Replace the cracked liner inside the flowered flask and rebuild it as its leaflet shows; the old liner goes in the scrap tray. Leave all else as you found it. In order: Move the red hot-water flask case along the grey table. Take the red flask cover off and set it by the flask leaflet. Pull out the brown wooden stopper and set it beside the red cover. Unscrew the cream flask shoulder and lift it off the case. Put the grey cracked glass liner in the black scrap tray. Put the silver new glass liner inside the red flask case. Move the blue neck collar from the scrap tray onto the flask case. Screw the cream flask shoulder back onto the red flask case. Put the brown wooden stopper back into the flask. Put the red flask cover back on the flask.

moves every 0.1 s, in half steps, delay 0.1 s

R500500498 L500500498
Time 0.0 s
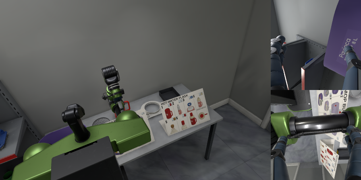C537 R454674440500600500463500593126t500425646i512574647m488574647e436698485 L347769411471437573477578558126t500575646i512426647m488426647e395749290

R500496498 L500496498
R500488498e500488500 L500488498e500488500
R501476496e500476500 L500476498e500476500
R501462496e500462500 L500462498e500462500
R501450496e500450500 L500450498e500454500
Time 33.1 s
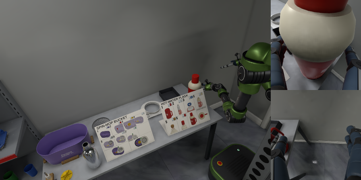C537 R691721604453554570584505553126t500425646i512574647m488574647e741732498 L618760579418539543547501588126t500575645i512426647m488426647e645732454

R415584448516464519500 L557422464488510482500
R415584448516464519500 L527412476482514476500
R416586450515464517500 L497408492477518470500
R416586450515464517500 L480408501476518467500
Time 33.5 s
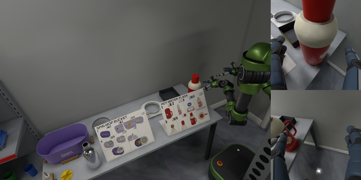C537 R674737594432540561569507572126t500425646i512574647m488574647e743732490 L628747573425550544552502586126t500575646i512426647m488426647e645732450

R416586450514464518500 L474410507476520467500
R415584449516464519500 L472412506478520468500
R415584449516464519500 L472412506478520468500
R416582450517464517500 L472414506476520469500
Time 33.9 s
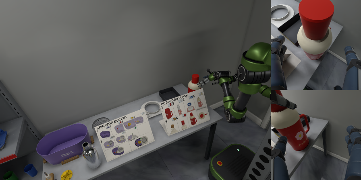C537 R659752586417527549552506585126t500425646i512574647m488574647e743732493 L624733574442569543561503579126t500575646i512426647m488426647e644731460

R416582450515464517500 L470414505476520469500
R419578454515466517500 L470418505477518470500
R432566460512472513500 L475430503480514473500
R450548470509478510500 L480446501484512481500
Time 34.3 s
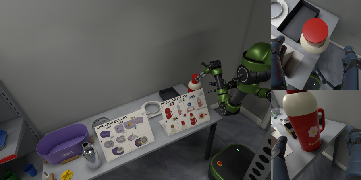C537 R645766578407514533533502594126t500425646i512574647m488574647e738732503 L620719575460583539570501571126t500575646i512426647m488426647e639726476

R471528480 L489468500
hold
L501494498499500497500
hold
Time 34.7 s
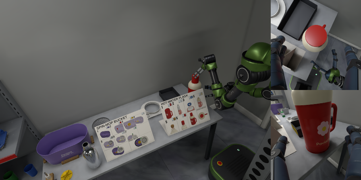C537 R640771574404510526527500596126t500425646i512574647m488574647e736732506 L618714575467588535573500568126t500575646i512426647m488426647e636724482

hold
hold
hold
hold
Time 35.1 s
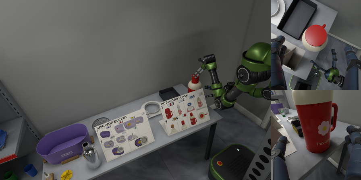C537 R640771574404510526526500596126t500425646i512574647m488574647e736732506 L618714575468588535573500568126t500575646i512426647m488426647e636724482

R500500500 L501500498
hold
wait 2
R481498503502498501500 L496516505t500496500i500504500m500504500
R460498508 L489532513t500488500i500512500m500512500
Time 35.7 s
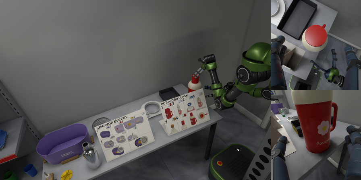C537 R640771575404511526526501596126t500425646i512574647m488574647e736732507 L618714575468588535573500568126t500575646i512426647m488426647e636724482

R431498516 L482550519t500488500
R412502522 L477556521t500489499i500511499m500511499
R405504523 L478554519t500489500i500511500m500511500
R410506521 L483548517501500503500t500489500i500511500m500511500
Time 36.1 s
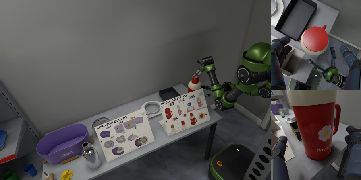C537 R630771577404510525526500597126t500425646i512574647m488574647e731730513 L616721578468588535573500568107t500562646i512439647m488439647e636725480

R427504517 L489532511t500488500i500512500m500512500
R441504513 Lt500489500i500512500m500512500
R465502508 Lt500489500i500512500m500512500
Lt500488500i500512500m500512500
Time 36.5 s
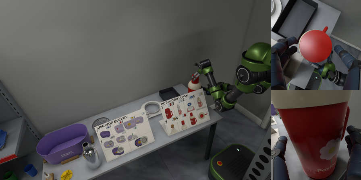C537 R617772581404510525526500597126t500425646i512574647m488574647e722727522 L613728581467588535573500568079t500549646i512452647m488452647e636725479

Lt500488500i500512500m500512500
Lt500496500i500503500m500503500
Lt500485497i500512498m500511498
Lt500472492i500522495m500521495
Lt500464488i500528493m500528493
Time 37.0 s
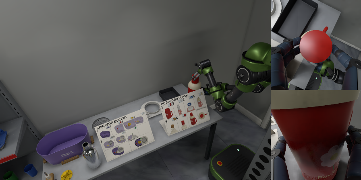C537 R615773581404510525526500597126t500425646i512574647m488574647e720726524 L613728581467587535573500568058t500538645i512463647m488463647e636726478

Lt500466488
Lt500465487i500530492m500530492
Lt500465488
Lt500466488
hold
L501494498
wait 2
Rt500504500i500496500m500496500
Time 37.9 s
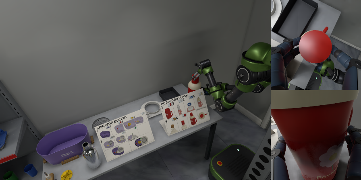C537 R615773581404510525526500597126t500425646i512574647m488574647e720726524 L613728581467588535573501568056t500536645i512463646m488463646e636725479

Rt500512500i500488500m500488500
hold
R500498500t500511499i500489499m500489499
Rt500505502i500498501m500498501
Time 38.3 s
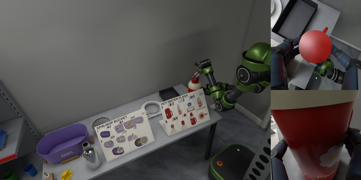C537 R615772581404510525526500597112t500434645i512564647m488564647e720726524 L613727581467587535573500568056t500536645i512463646m488463646e636725479

Rt500520504i500486503m500486503
Rt500536503i500475504m500475504
Rt500539501i500470503m500470503
Rt500540499i500468501m500468501
R500504500i500467501m500467501
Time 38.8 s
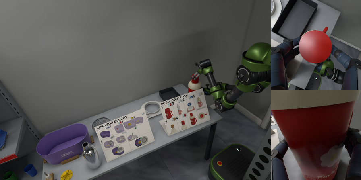C537 R614772581404510525525500597108t500438646i512563647m488563647e720726524 L613727581467587535573500568056t500536645i512463646m488463646e636725479

R500508500
R503510499
hold
hold
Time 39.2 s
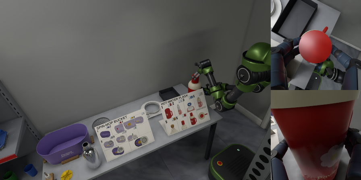C537 R614773581404509525526500597108t500438646i512563647m488563647e719726525 L613727581467587535573500568056t500536645i512463646m488463646e636725479

hold
L501488498
L501474498
L501452498
L501434498
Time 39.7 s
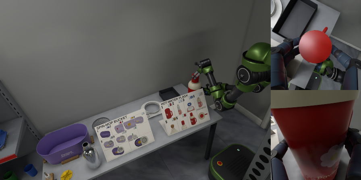C537 R614773581404509525526500597108t500437646i512562647m488562647e719726525 L613724581467587535573500568056t500536645i512463646m488463646e636725480

L501418498t500467489
L504412495
L519416473
L537432448
